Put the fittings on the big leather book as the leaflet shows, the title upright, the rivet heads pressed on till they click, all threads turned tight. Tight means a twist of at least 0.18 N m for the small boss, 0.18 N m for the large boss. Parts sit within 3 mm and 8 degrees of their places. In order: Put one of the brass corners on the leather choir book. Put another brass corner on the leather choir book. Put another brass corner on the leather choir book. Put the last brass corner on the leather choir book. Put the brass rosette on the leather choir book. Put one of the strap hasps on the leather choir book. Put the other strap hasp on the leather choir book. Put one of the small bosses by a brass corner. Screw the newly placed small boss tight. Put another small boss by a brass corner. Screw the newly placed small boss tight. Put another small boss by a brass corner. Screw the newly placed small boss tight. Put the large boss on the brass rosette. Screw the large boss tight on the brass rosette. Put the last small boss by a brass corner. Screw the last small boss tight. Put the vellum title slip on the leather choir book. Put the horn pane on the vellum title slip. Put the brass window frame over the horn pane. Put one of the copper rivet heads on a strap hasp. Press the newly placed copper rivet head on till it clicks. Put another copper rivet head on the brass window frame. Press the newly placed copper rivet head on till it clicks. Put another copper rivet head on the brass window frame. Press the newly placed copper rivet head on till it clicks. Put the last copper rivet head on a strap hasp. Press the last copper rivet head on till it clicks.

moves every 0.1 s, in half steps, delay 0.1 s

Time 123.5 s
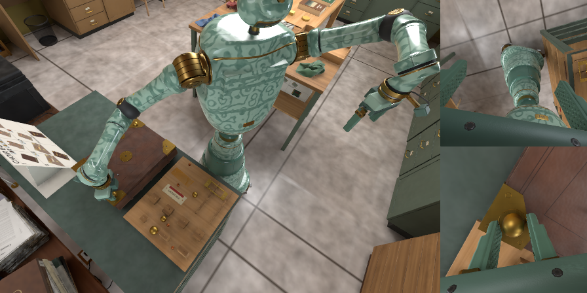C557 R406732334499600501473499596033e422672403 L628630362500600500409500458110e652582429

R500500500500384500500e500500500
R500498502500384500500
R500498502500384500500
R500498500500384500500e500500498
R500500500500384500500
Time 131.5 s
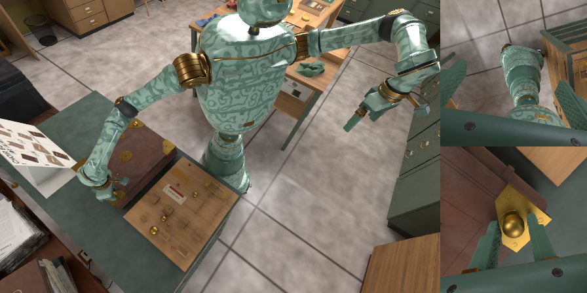C557 R406732334500600502538502408032e421670403 L627630362500600500409500458110e652583429

R500500502500384500500
R500500500500382500500
R500500500500388500500e502504500
R500498500500416500500
R500498500500448500467
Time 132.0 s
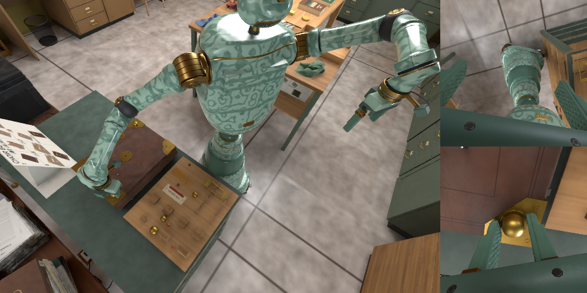C557 R406732334499600502599501487032e421670403 L627630362500600500409500458110e652582429

R500498500500476500500
hold
hold
R500500502500508500500
R500500502500548500500
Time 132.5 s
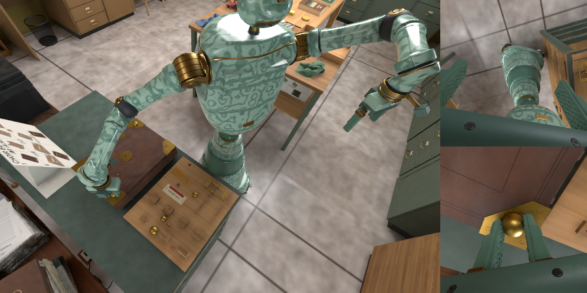C557 R406732334499600502600501502025e421670403 L627630362500600500409500458110e652582429

R500500502500592500500
R500500502500612500500e504504500
R502500502500616500500
R502500500500616500500
R502500502500616500500
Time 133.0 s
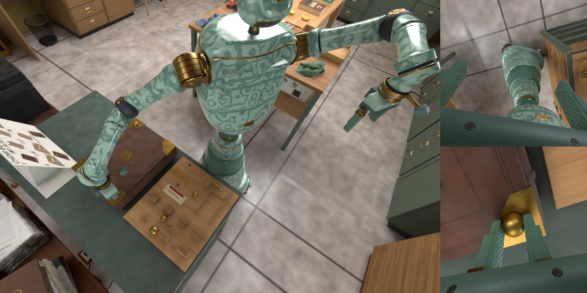C557 R406732334499600502565502424025e421670403 L627630362500600500409500458110e652582429

R502500502500616500500e504506500
R502500502500616500500
R502500500500616500500
R502500500500616500500
R502500500500616500500e504506500
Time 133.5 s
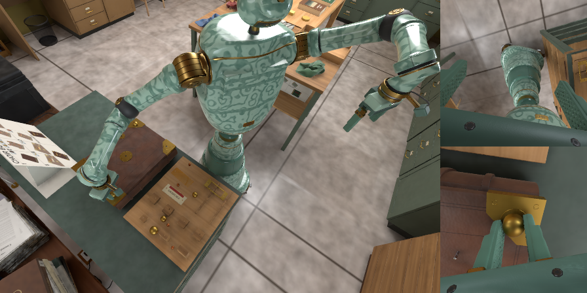C557 R406732334500600502463502407025e421671403 L627630362500600500409500458110e652582429

R502500500498616500500
R502500500498616500500
R500500500500618500500
R500500500500618500500e504504498
R500500500500616500500
